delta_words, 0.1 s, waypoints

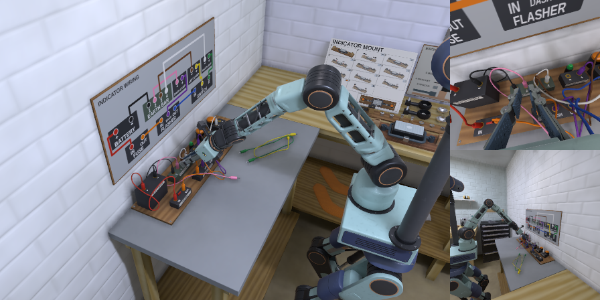R -145 910 1050, -63 71 31, 43 -1 90, 20. Base. Camera 1009, 0 63 77, 100 0 0

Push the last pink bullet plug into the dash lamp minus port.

R right 7 up 17 near 1 tipnear 1 ccw 1 tipright 4 B500499500
